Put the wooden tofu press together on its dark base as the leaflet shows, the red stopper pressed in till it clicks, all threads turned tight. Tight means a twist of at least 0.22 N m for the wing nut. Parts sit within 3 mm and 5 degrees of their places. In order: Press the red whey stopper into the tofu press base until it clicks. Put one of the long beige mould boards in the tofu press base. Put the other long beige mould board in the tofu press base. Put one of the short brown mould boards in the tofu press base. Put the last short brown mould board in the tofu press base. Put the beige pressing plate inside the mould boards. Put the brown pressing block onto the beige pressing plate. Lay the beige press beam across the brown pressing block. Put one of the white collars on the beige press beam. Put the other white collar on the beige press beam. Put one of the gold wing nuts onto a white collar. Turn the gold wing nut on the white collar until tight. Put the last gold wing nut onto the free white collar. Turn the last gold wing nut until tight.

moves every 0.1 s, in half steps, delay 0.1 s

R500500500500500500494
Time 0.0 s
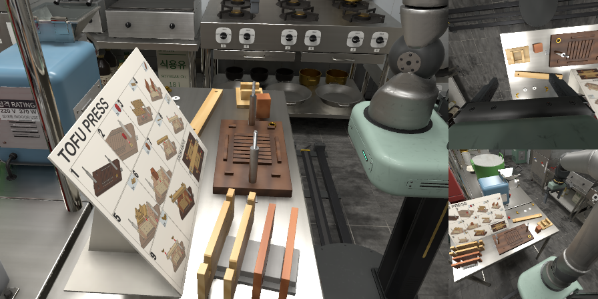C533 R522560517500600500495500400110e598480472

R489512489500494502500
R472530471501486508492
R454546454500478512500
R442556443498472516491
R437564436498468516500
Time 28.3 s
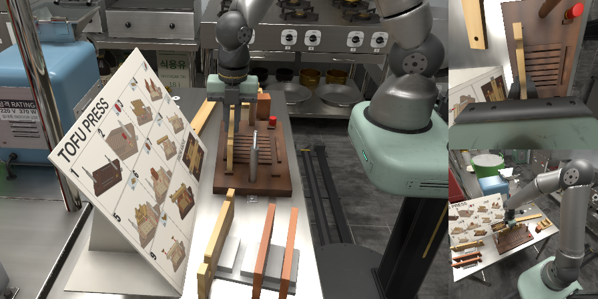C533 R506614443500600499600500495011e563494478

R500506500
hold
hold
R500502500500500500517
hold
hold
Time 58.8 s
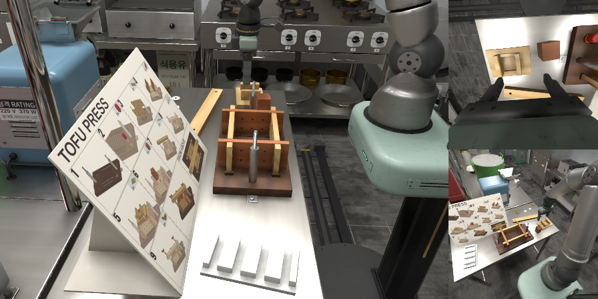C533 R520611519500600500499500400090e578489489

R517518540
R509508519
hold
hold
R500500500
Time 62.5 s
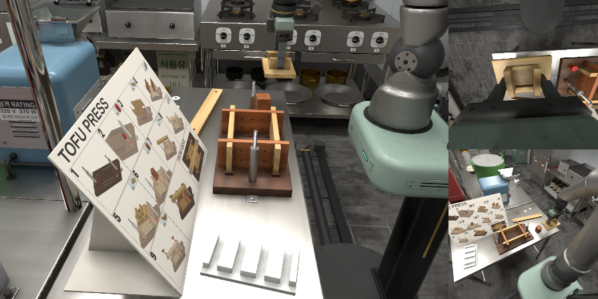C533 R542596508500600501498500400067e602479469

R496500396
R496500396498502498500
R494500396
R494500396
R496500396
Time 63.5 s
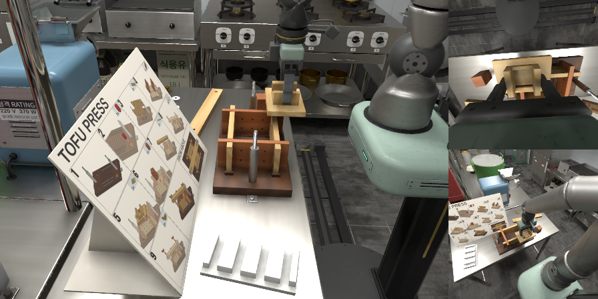C533 R536597452501600501496501400067e600479462

R423516454
R436514470e426518524
R455510482
R477504491
hold
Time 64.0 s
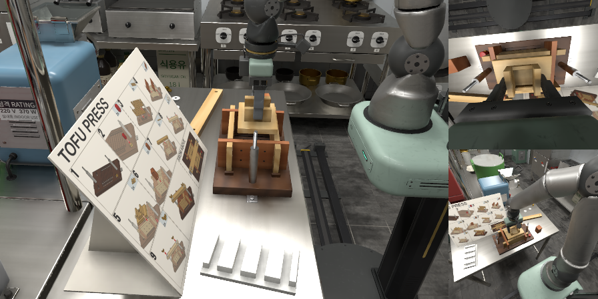C533 R520600442501600500495500400067e583483467

hold
hold
hold
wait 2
R500506500
R498512500
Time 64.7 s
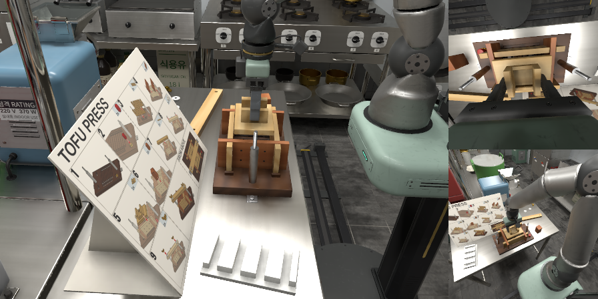C533 R519601442500600500495500400067e583483467

R498516500
R500520500
R500536500
R500554500
R500558500
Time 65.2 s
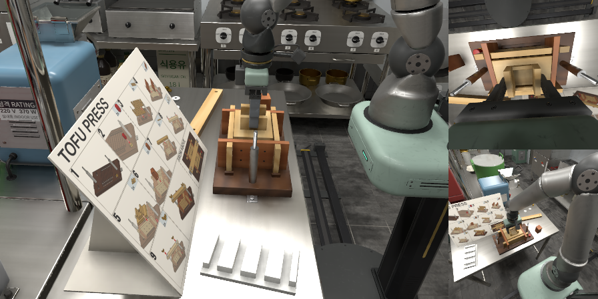C533 R519608442500600500495500400067e576486468

R500552502
R502536500
R502520500
hold
R500502502
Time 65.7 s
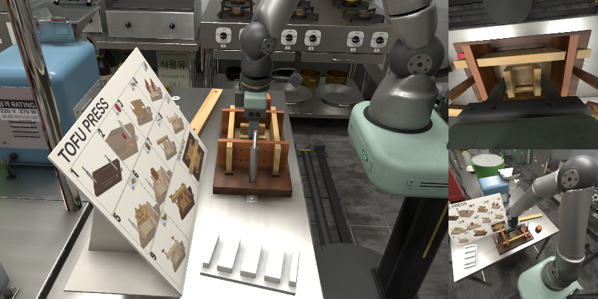C533 R519618442500600500495500400067e569489468

hold
hold
R500502500500500500513
hold
hold
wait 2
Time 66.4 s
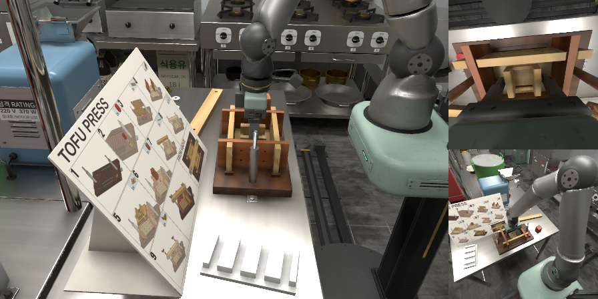C533 R519619442500600500495500400080e569489468

hold
R498472500
R500444502500500500497
R512434517
R525440537500498498500
R542454559500496498500
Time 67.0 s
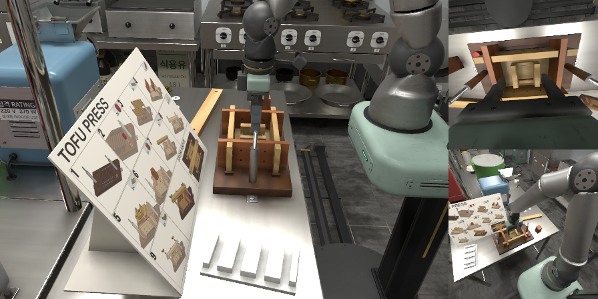C533 R522606446500600500495500400077e582483468

R552470576500494500495
R547482585500494500500
R535488584500496500500
R522494576502496500500
R513500569502496500494
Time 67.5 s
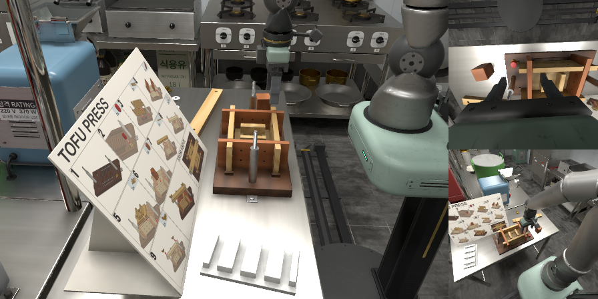C533 R533600468500600500500500400072e598479466

R504512578500496500500
R498522593500494500497
R490528594502494500500
R483532585502496500500
R484528565
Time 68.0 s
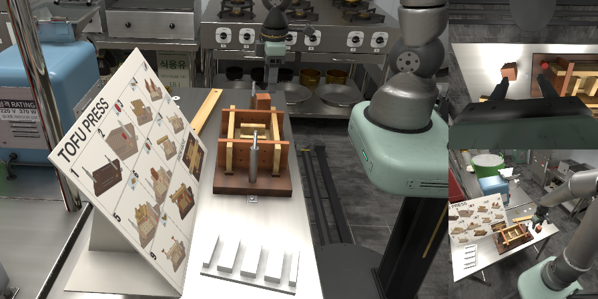C533 R532607491500600500505500400063e591481476

R488518544500498500500
R495508521
hold
hold
R500500500
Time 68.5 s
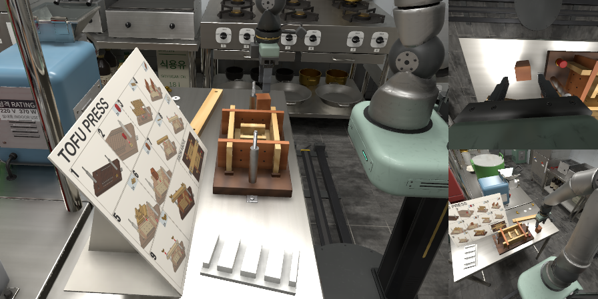C533 R530609497500600500506500400063e588483480

R500504500e501502508
R500520500
R500538500
R498544498
R500542500
